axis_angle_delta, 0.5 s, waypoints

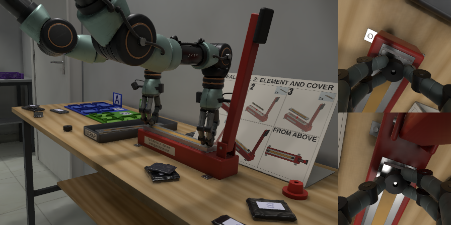R 618 -142 89, 0 0 -100, -93 -38 0, 17, tips 0 -18 146, 12 16 146, -12 16 146. L 619 134 89, 0 0 -100, 92 38 0, 17, tips 0 18 145, 12 -15 146, -12 -16 146. Base. Camera -8 -686 324, 64 74 -19, 76 -65 4

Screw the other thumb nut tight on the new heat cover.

right position: -0.1 0.0 0.1; rotation: 0.00 0.00 1.00 27.2; gripper: 3.6; thumb: 0.0 -1.0 0.0; index: 0.0 1.0 0.0; middle: 0.0 1.1 0.0
left position: -0.1 0.0 0.1; rotation: 0.00 0.00 1.00 27.2; gripper: 3.4; thumb: 0.0 1.0 0.0; index: 0.0 -1.1 0.0; middle: 0.0 -0.9 0.0
base: 0.0 0.0 0.0
